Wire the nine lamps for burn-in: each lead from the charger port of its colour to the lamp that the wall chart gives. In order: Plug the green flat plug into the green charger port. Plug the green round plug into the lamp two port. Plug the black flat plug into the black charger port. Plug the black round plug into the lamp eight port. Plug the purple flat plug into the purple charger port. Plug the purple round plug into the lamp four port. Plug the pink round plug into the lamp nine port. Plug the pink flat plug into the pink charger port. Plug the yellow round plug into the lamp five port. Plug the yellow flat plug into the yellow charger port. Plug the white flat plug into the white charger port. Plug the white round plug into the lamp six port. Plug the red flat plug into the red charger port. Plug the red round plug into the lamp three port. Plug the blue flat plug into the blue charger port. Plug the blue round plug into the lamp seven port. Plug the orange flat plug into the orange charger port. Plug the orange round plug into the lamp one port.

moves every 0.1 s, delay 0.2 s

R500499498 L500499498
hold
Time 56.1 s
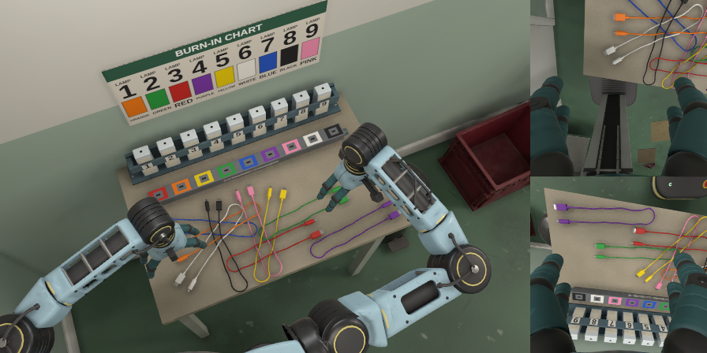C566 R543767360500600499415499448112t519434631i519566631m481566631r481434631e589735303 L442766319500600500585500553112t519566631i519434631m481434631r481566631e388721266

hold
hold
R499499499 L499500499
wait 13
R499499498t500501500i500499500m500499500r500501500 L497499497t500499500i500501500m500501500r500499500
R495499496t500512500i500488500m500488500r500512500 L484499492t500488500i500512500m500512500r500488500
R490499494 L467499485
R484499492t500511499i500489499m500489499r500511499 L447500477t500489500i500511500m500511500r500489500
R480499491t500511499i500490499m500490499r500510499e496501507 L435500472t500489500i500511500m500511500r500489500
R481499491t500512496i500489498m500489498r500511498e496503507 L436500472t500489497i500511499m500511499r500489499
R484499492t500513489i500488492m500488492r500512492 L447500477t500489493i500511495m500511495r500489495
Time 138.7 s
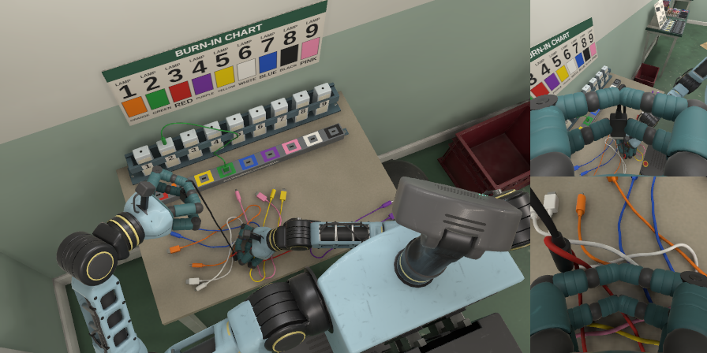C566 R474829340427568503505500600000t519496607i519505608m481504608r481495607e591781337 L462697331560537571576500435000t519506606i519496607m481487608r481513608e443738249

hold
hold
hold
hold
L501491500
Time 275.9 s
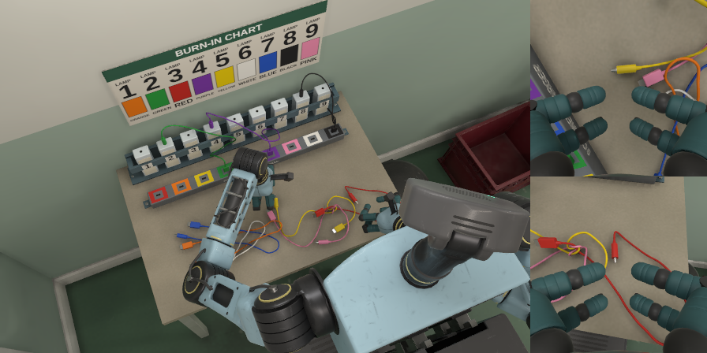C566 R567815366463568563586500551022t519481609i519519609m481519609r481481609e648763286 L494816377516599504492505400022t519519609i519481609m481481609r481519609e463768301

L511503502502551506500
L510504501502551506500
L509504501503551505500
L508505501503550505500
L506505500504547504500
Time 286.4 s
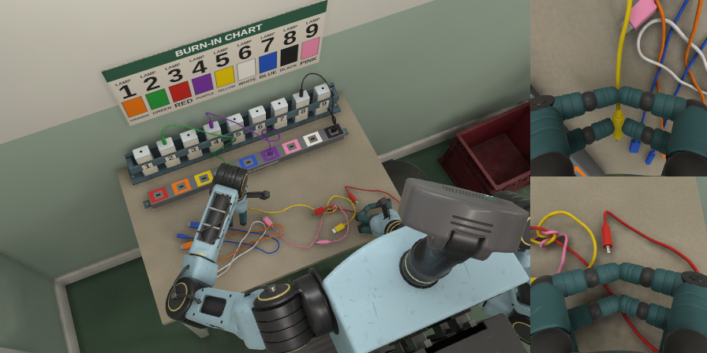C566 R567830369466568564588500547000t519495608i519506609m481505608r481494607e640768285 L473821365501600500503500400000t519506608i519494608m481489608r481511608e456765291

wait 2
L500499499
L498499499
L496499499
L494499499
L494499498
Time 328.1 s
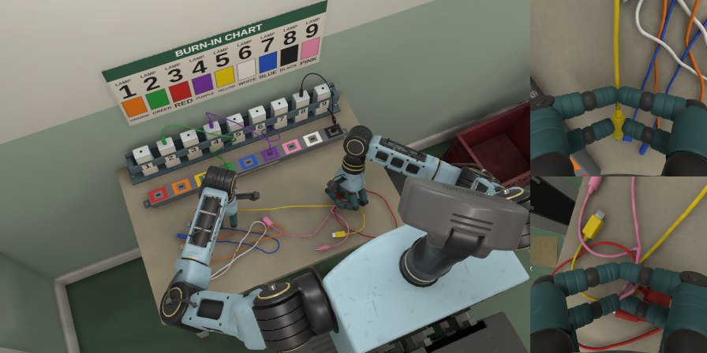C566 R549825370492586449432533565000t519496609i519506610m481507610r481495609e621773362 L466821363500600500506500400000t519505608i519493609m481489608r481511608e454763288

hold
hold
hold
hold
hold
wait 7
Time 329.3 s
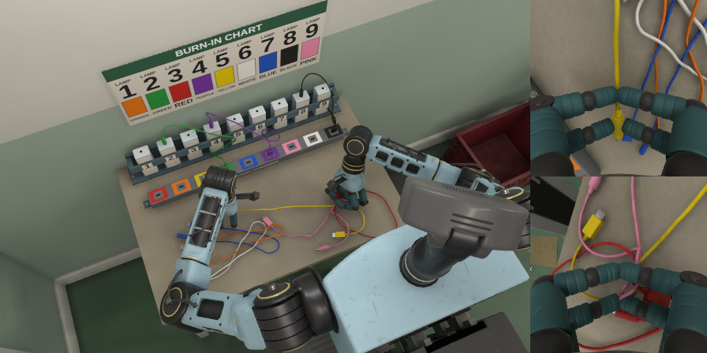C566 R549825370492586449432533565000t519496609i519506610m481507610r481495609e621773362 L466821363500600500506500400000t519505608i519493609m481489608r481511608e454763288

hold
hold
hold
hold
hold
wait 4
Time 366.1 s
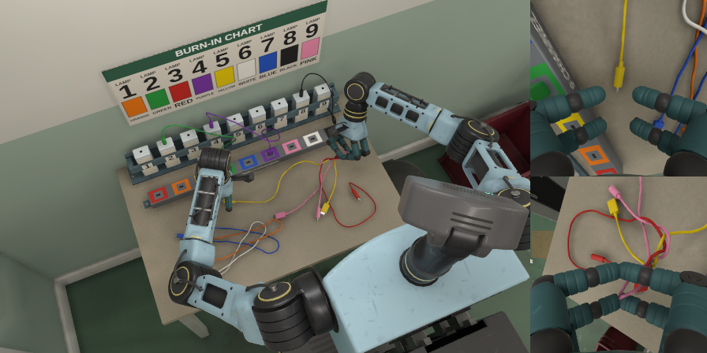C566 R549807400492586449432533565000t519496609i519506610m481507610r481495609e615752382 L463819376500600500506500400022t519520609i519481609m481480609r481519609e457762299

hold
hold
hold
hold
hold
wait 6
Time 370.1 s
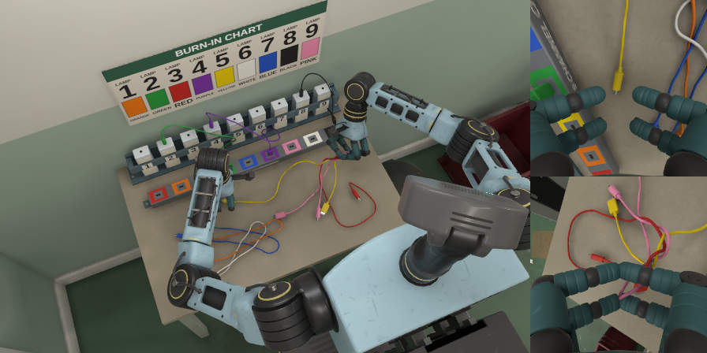C566 R549807400492586449432533565000t519496609i519506610m481507610r481495609e615752382 L466816375507600502511501401022t519520609i519481609m481480609r481519609e457763297

L581493482508483477500
L584496482508483478500e520523467
L584499482508483479500
L585500481509483479500
L585502481509482480500
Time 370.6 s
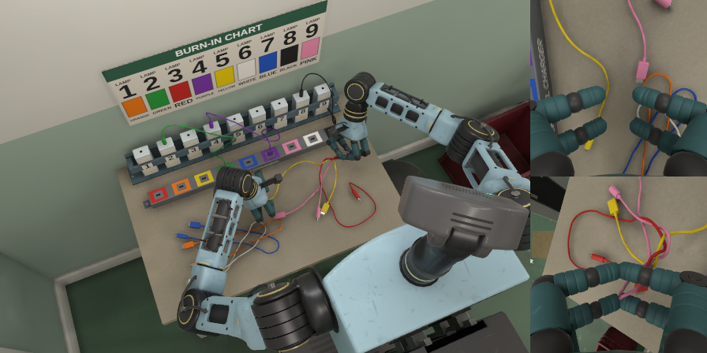C566 R549807400492586449432533565000t519496609i519506610m481507610r481495609e615752382 L496812369534592518534506406022t519520609i519481609m481480609r481519609e462771285

L584503482509481480500
L577506484508481482500
L566508486507482484500
L548510489506485487500
L530510493505488490500
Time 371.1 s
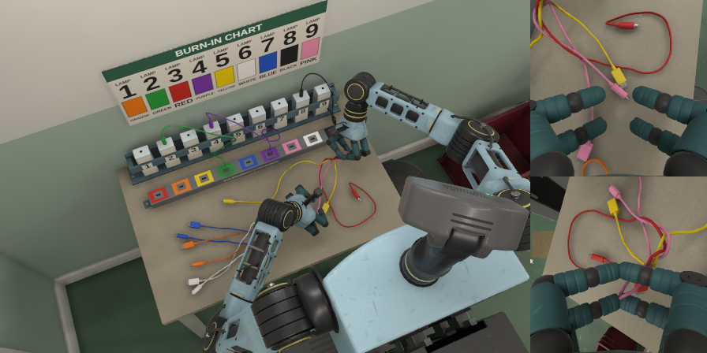C566 R550807400492586449432533565000t519496609i519506610m481507610r481495609e615752382 L530813363549578539558504419023t519520609i519481609m481481609r481519609e476780271

L515508496
hold
hold
hold
hold
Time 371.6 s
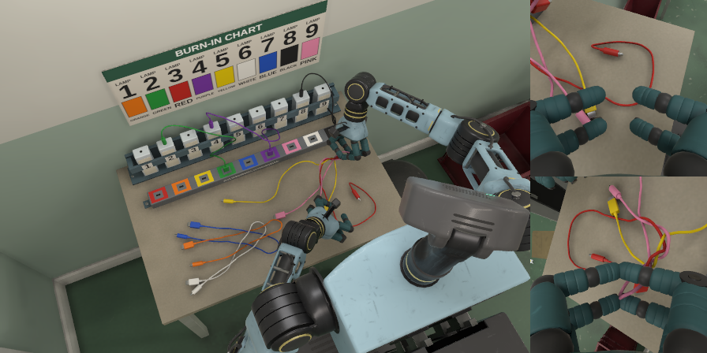C566 R550807400492586449432533565000t519496609i519506610m481507610r481495609e615752382 L543816361552569551570500429023t519520609i519481609m481481609r481519609e486782262

L504503502t500495500i500505500m500505500r500495500
L508507506
L512513511t500495500m500505500
L514518513t500495500i500505500m500505500r500495500
L513522513t500495500i500505500m500505500r500495500
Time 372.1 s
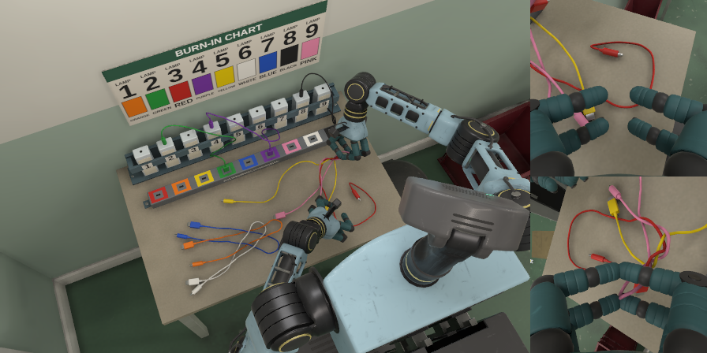C566 R550807400492586449432533565000t519496609i519506610m481507610r481495609e615752382 L544817362552569551570500429016t519516609i519484609m481484609r481516609e487782262

L511523510t500495500i500505500m500505500r500495500
L507521506t500495500i500505500m500505500r500495500
L504518502t500495500i500505500m500505500r500495500
L502514500t500495500i500505500m500505500r500495500
L501510499t500499500i500501500m500501500r500499500
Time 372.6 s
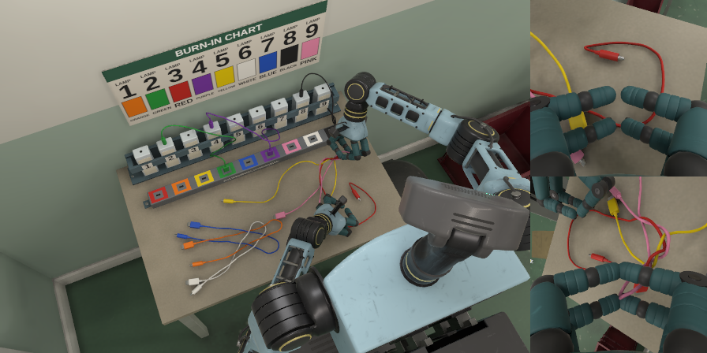C566 R550807400492586449432533565000t519496609i519506610m481507610r481495609e615752382 L549826367552569551570500429002t519509609i519490609m481490609r481510609e492784267

Lt500498498i500503498m500503498r500498498
Lt500496497i500506496m500505497r500495496
L500503498500500500500t500494496i500509494m500508495r500492495
Lt500494496m500508495r500492495
Li500508494
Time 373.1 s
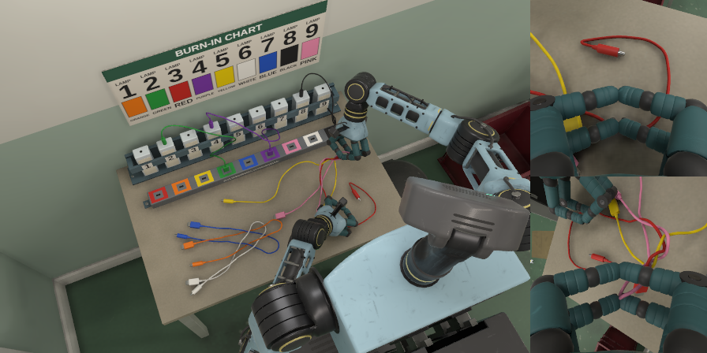C566 R550807400492586449432533565000t519496609i519506610m481507610r481495609e615752382 L549829367552568551570500429000t519506609i519493609m481493608r481506608e492784268

hold
hold
hold
hold
hold
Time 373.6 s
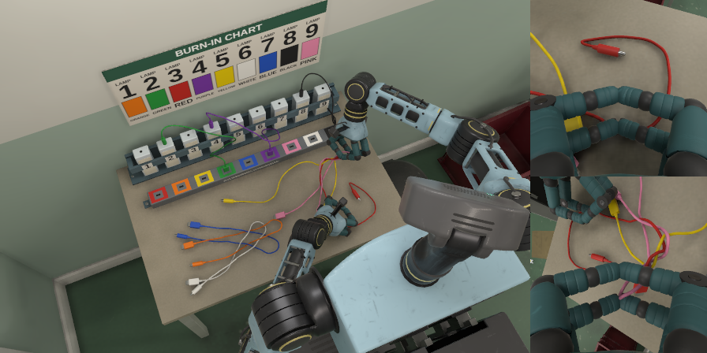C566 R550807400492586449432533565000t519496609i519506610m481507610r481495609e615752382 L549829367552568552570500429000t519505609i519494609m481494608r481505608e492784268

hold
hold
hold
hold
hold
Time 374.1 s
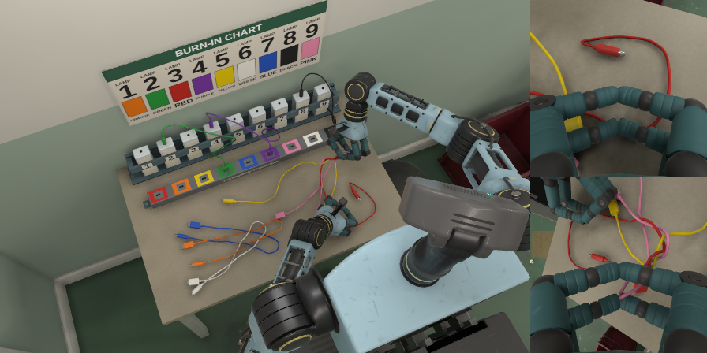C566 R550807400492586449432533565000t519496609i519506610m481507610r481495609e615752382 L549829367552568552570500429000t519505609i519494609m481494608r481505608e492784268

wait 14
R500499501500499500500
R501497502
R502496504501498501500
R503496504501498501500
R504496505501497501500
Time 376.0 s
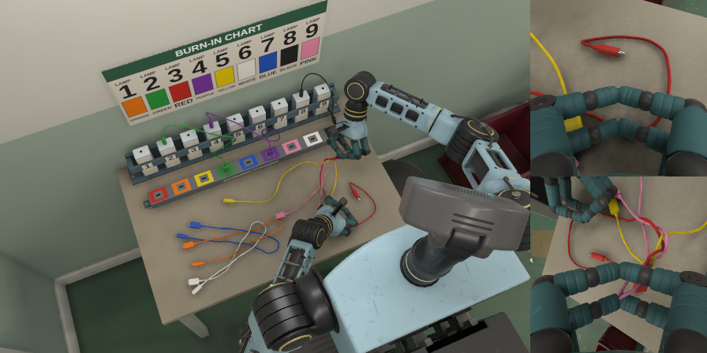C566 R550807400493586449431533565000t519496609i519506610m481507610r481495609e615752382 L549829367552568552570500429000t519505609i519494609m481494608r481505608e492784268

R504496505501497501500
R504495505501497501500
R504495504501497501500
R504495504501497501500
R503496504
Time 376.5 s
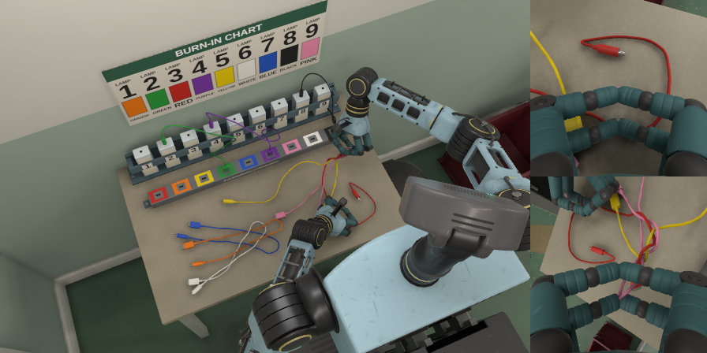C566 R551806403493586450428531562000t519496609i519506610m481507610r481495609e615751383 L549829367552568552570500429000t519505609i519494609m481494608r481505608e492784268

R503496505501498501500
R503496505501498501500
R504496505501497501500
R504496505501497501500
R504495504501497501500
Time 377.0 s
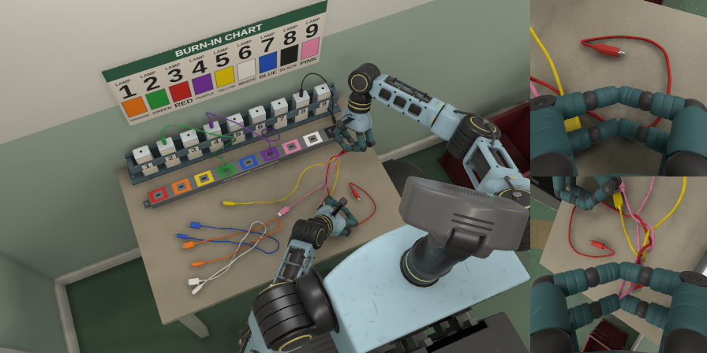C566 R553804405493587450426529560000t519496609i519506610m481507610r481495609e615749384 L549829367552568552570500429000t519505609i519494609m481494607r481505608e492784268

R503495504501497501500
R503495504501497501500
R504496505501497501500
R504496505501498501500
R504496505501498501500
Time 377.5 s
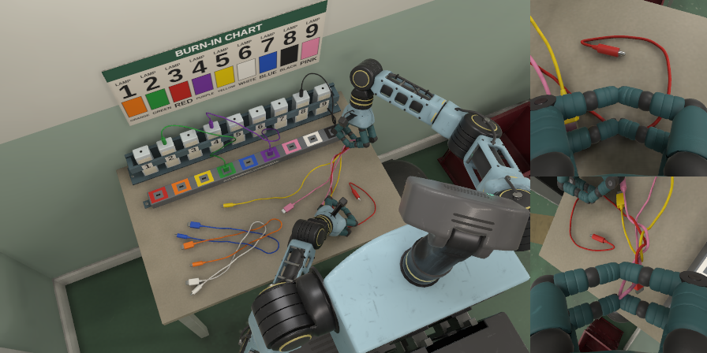C566 R554803407494587451423527557000t519496609i519506610m481507610r481495609e615748384 L549829367552568552570500429000t519505609i519494609m481494607r481505608e492784268

R503496504501497501500
R503496504501497501500
R503496504501497501500
R504495505501497501500
R504495505501498501500
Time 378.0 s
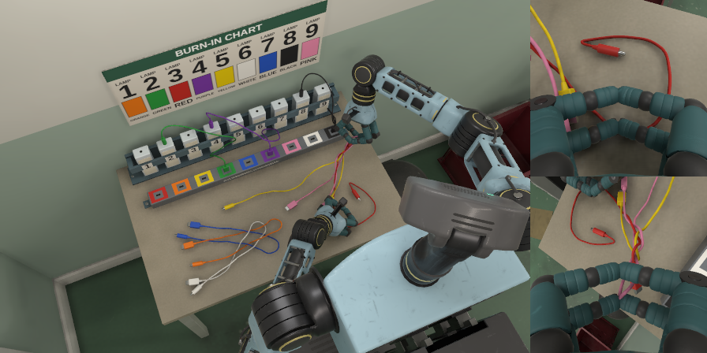C566 R556801409495587452420525555000t519496609i519506610m481507610r481495609e615747385 L549829367552568552570500429000t519505609i519494609m481494607r481505608e492784268

R504495505501498501500
R503496504501498501500
R503496504501497501500
R503496504501497501500
R504496505501497501500
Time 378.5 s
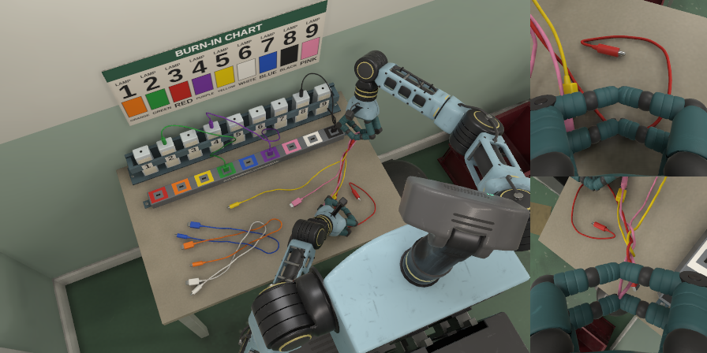C566 R557800412495588453418523552000t519496609i519506610m481507610r481495609e616746385 L549829367552568552570500429000t519505609i519494609m481494607r481505608e492784268

R504495505501497501500
R504495505501497501500
R503495504501497501500
R503496504501498501500
hold
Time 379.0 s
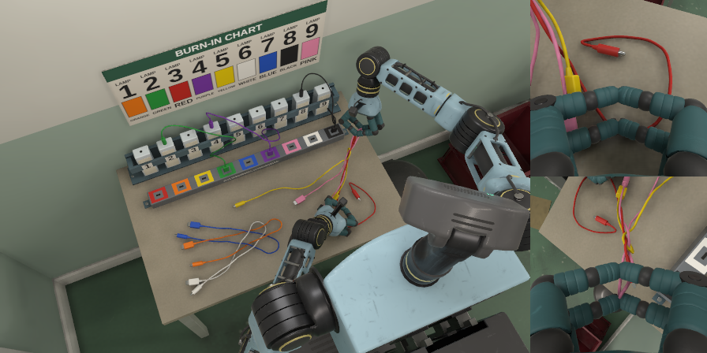C566 R559798414495588453415521549000t519496609i519506610m481507610r481495609e615745386 L549829367552568552570500429000t519505609i519494609m481494607r481505608e492784268

hold
hold
hold
hold
hold
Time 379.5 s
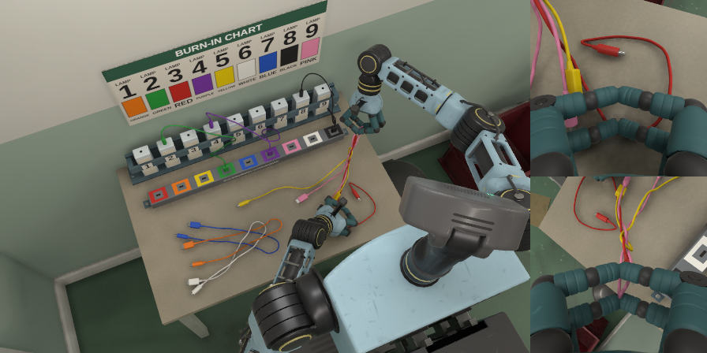C566 R559798415495589454415520548000t519496609i519506610m481507610r481495609e615744386 L549829367552568552570500429000t519505609i519494609m481494607r481505608e492784268

hold
hold
hold
hold
hold
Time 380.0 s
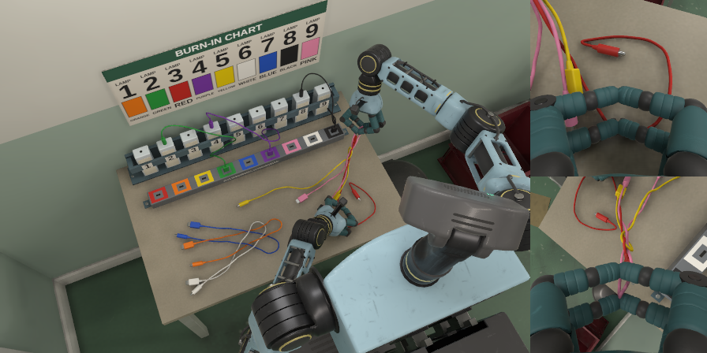C566 R559798415495589454415520548000t519496609i519506610m481507610r481495609e615744386 L549829367552568552570500429000t519505609i519494609m481494607r481505608e492784268

hold
hold
hold
hold
hold
hold
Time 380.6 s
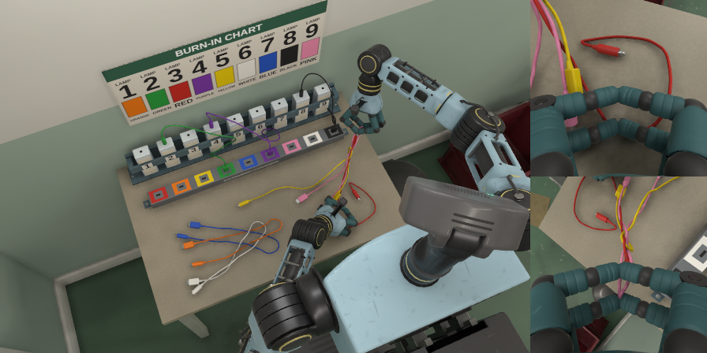C566 R559798415495589454415520548000t519496609i519506610m481507610r481495609e615744386 L549829367552568552570500429000t519505609i519494609m481494607r481505608e492784268

hold
hold
hold
hold
hold
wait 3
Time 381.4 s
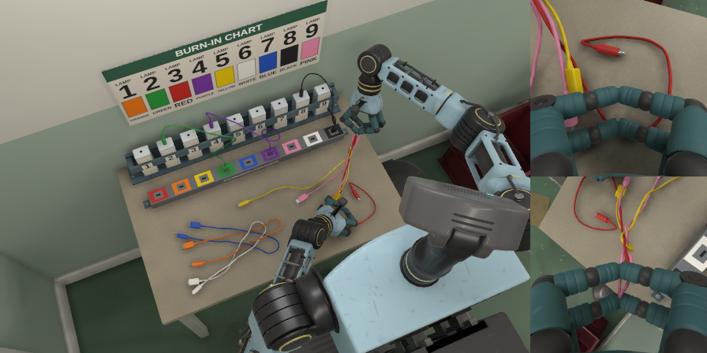C566 R559798415495589454415520548000t519496609i519506610m481507610r481495609e615744386 L549829367552568552570500429000t519505609i519494609m481494607r481505608e492784268

hold
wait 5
R501498501
R502498503
R503497505
R503497506
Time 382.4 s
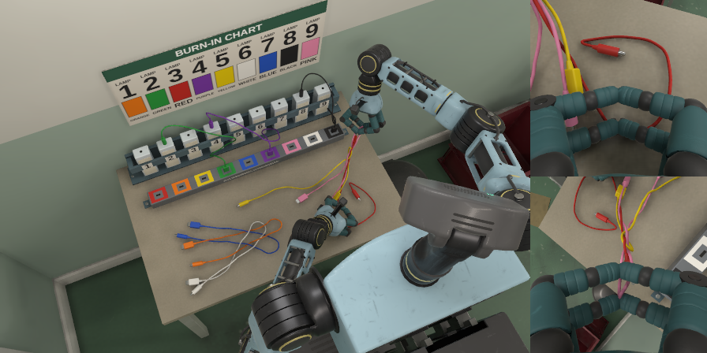C566 R559798415495589454415520548000t519496609i519506610m481507610r481495609e615744386 L549829367552568552570500429000t519505609i519494609m481494607r481505608e492784268

R503497506
R503497506
R503497506
R503497506
R503497506
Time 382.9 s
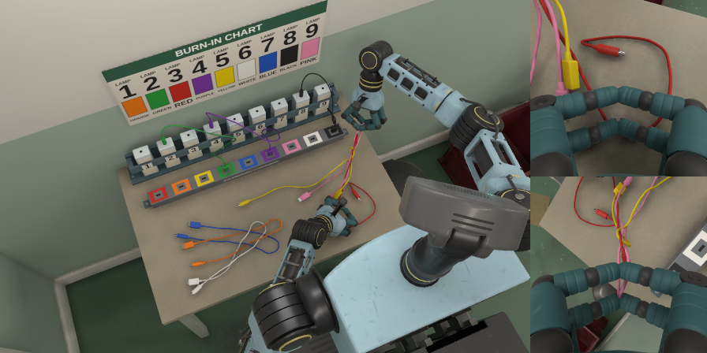C566 R560797418495589454415520548000t519496609i519506610m481507610r481495609e614743387 L549829367552568552570500429000t519505609i519494609m481494607r481505608e492784268

R503497506
R503497506
R503497506
R503497506
R503497506
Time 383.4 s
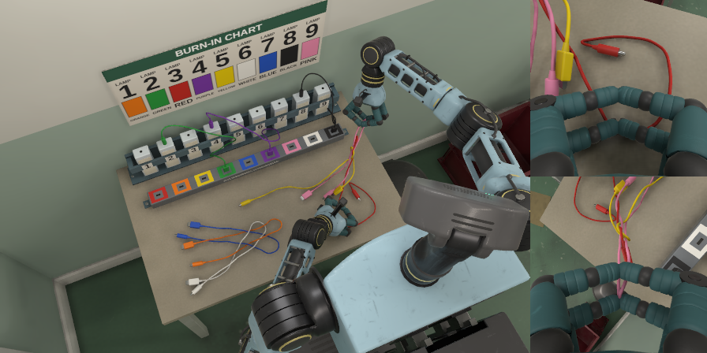C566 R562796421495589454415521548000t519496609i519506610m481507610r481495609e613742387 L549829367552568552570500429000t519505609i519494609m481494607r481505608e492784268

R503498506
R503498506
R503497506
R503497506
R503497506
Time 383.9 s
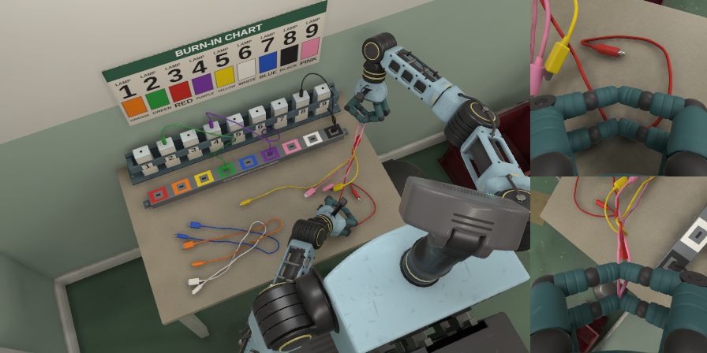C566 R563796424495589454415521548000t519496609i519506610m481507610r481495609e611740388 L549829367552568552570500429000t519505609i519494609m481494607r481505608e492784268

R503497506
R503497506
R503497506
R503497506
R503497505
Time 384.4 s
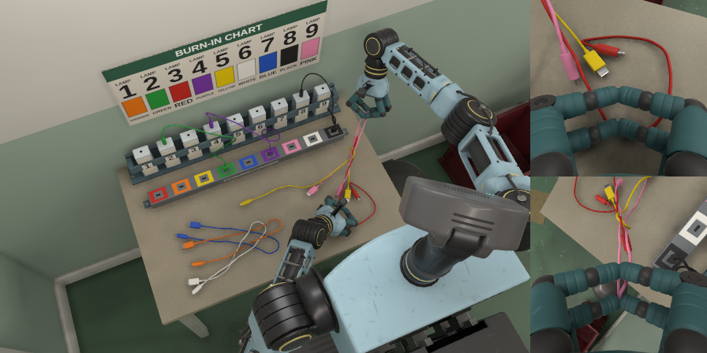C566 R564795427495589454415520548000t519496609i519506610m481507610r481495609e609739388 L549829367552568552570500429000t519505609i519494609m481494607r481505608e492784268

R503497505
R504497505
R503497506
R503497506
R503497505
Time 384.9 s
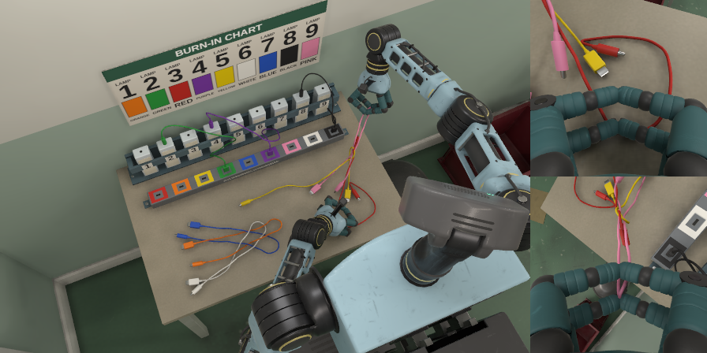C566 R565794429495589454415520548000t519496609i519506610m481506610r481495609e606737388 L549829367552568552570500429000t519505609i519494609m481494607r481505608e492784268

R503497505
R503497505
R503497505
R503497505
R504497504e473487497
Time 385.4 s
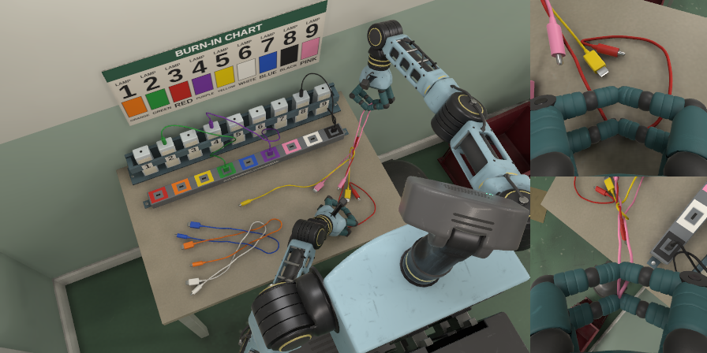C566 R566793432495589454415520548000t519496609i519506610m481506610r481495609e601734389 L549829367552568552570500429000t519505609i519494609m481494607r481505608e492784268

R503497502e475487496
hold
hold
hold
hold
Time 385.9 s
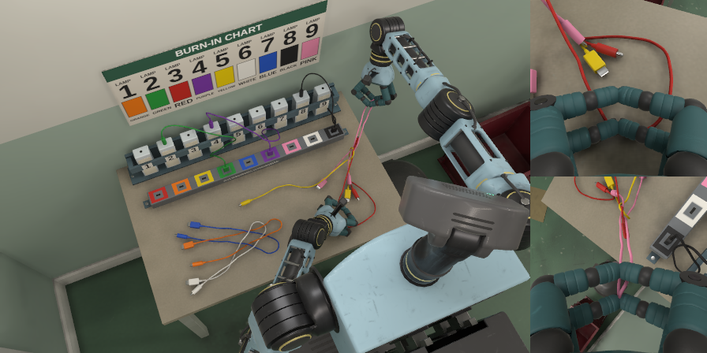C566 R567793434495589454415520548000t519496609i519506610m481506610r481495609e593730388 L549829367552568552570500429000t519505609i519494609m481494607r481505608e493784268

hold
hold
hold
hold
hold
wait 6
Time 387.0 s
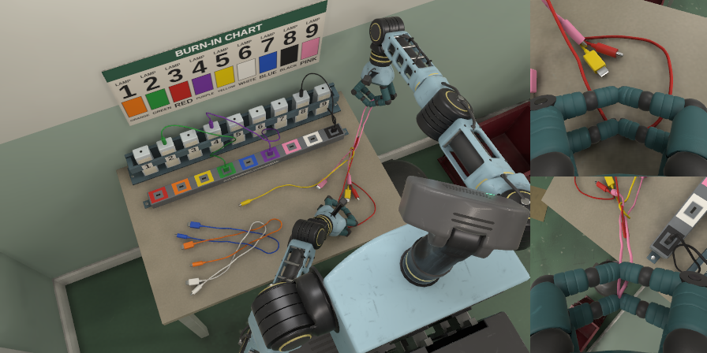C566 R567793434495589454415520548000t519496609i519506610m481506610r481495609e592729388 L549829367552568551570500429000t519505609i519494609m481494607r481505608e492784268

hold
hold
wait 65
R501498499501499501500
R502498501501499502500e509503501
R503497502502499504500e517507504
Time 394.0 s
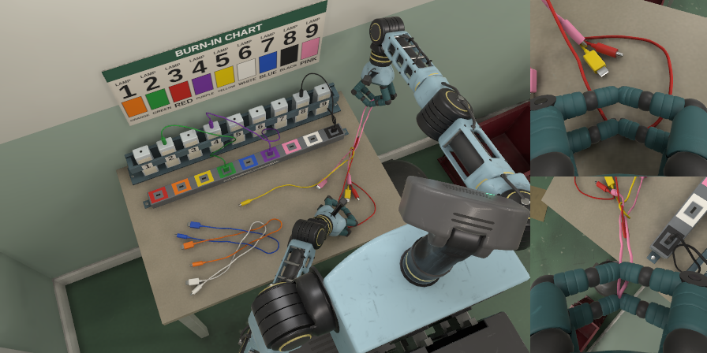C566 R567793434495589454415520548000t519496609i519506610m481506610r481495609e592729388 L549829367552568552570500429000t519505609i519494609m481494607r481505608e492784268

R505497503502499505500
R506496503502500505500
R506496503503500505500
R505495502503499505500
R505495502503499506500
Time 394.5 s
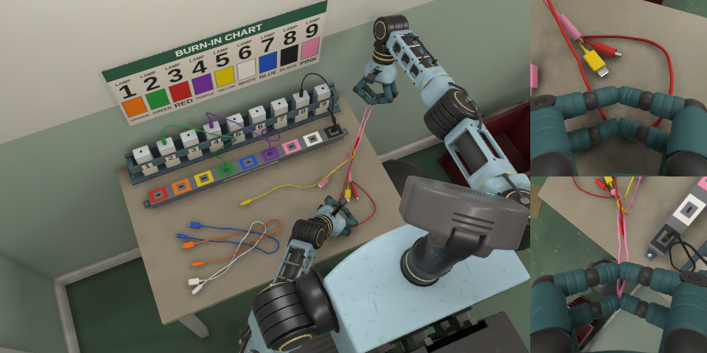C566 R569792436492589456413515547000t519496609i519506610m481506610r481495609e598731389 L549829367552568551570500429000t519505609i519494609m481494607r481505608e492784268

R505495502502499506500
R505496503502499506500
R505496503502499505500
R505496503503499505500
R505496503503499505500
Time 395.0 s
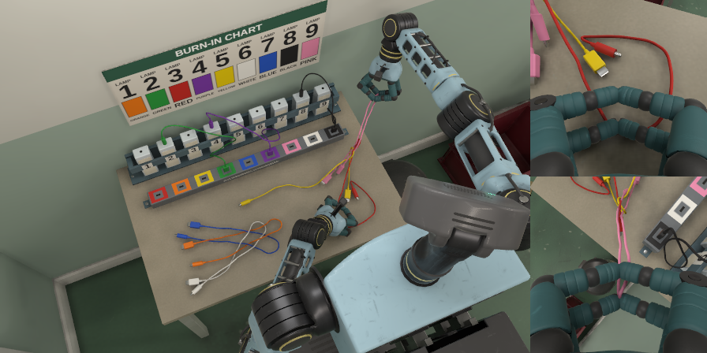C566 R570790438485590459412507546000t519496609i519506610m481506610r481495609e606734389 L549829367552568551570500429000t519505609i519494609m481494607r481505608e492784268

R506495503503499505500
R505495503502499505500
R505495503502499505500r500509493e510496500
R505496503502499506500e509497501
R505496503503499506500
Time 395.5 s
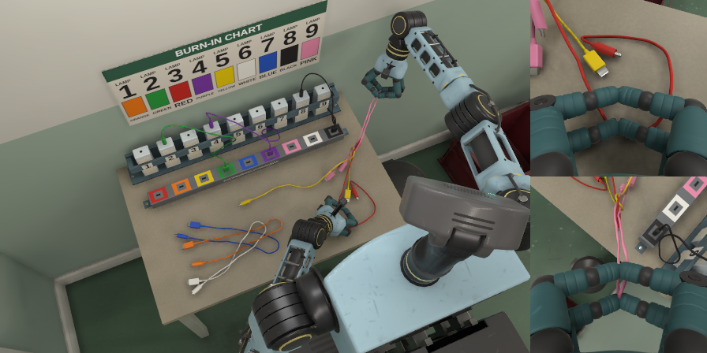C566 R572789440480590462411499545000t519496609i519506610m481506610r481495609e611735389 L549829367552568551570500429000t519505609i519494609m481494607r481505608e492784268

R505496503502499506500
R505496503502499505500
R505495503502499505500
R505495503503500505500
R505496503503499505500
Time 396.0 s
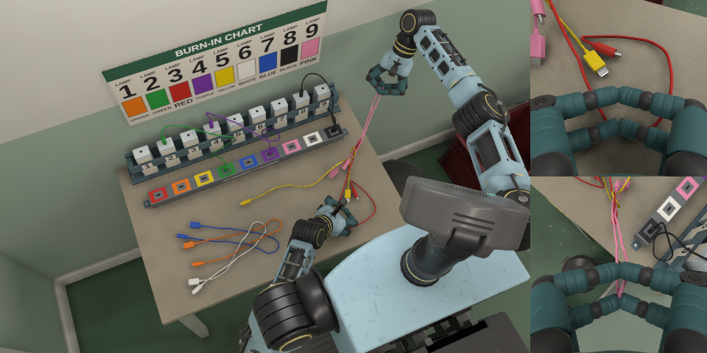C566 R574788442473589464411490544000t519496609i519506610m481506610r481495609e614734389 L549829367552568551570500429000t519505609i519494609m481494607r481505608e492784268

R505496503503499505500
R504496503502499505500
R504495503503499506500
R505495504503499505500
R505496504503499505500
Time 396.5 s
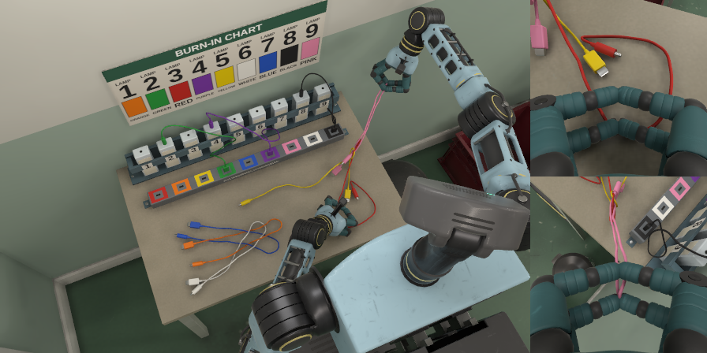C566 R576786444467589467411482542000t519496609i519506610m481506610r481495609e618735389 L549829367552568551570500429000t519505609i519494609m481494607r481505608e492784268

R505496503502499505500
R505496503502499506500
R504496503502499505500
R504496502502499505500
R503497501502500503500
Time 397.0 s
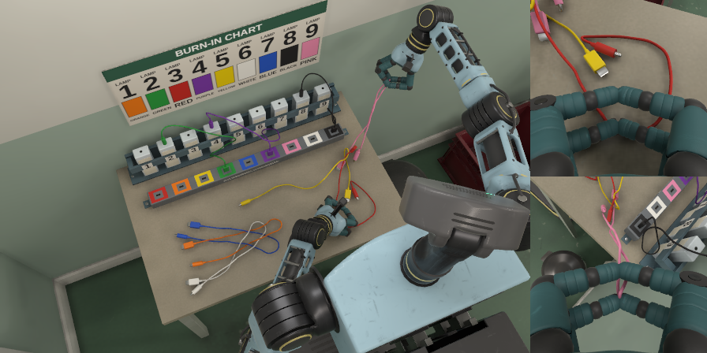C566 R578785447461587470412474540000t519496609i519506610m481506610r481495609e620735389 L549829367552568551570500429000t519505609i519494609m481494607r481505608e492784268

hold
hold
hold
hold
hold
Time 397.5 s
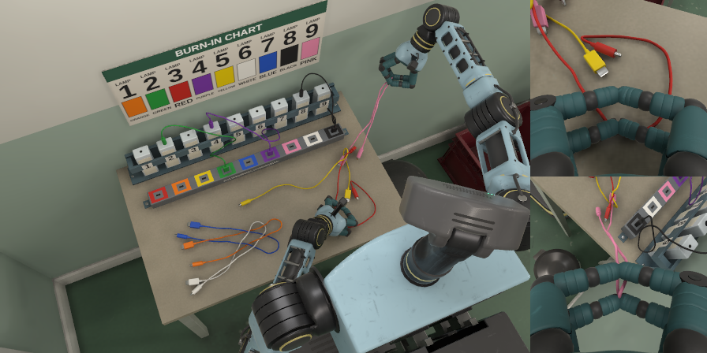C566 R579784448457586471413470539000t519496609i519506610m481506610r481495609e621735389 L549829367552568551570500429000t519505609i519494609m481494607r481505608e492784268

hold
R498498498
hold
hold
hold
hold
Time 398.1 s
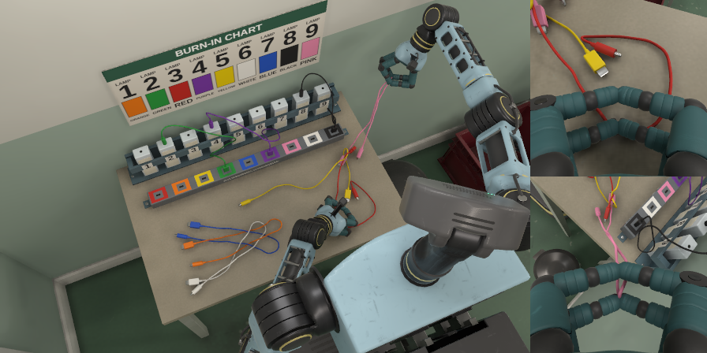C566 R579784448457586471413470539000t519496609i519506610m481506610r481495609e621735389 L549829367552568551570500429000t519505609i519494609m481494607r481505608e492784268

hold
hold
hold
hold
hold
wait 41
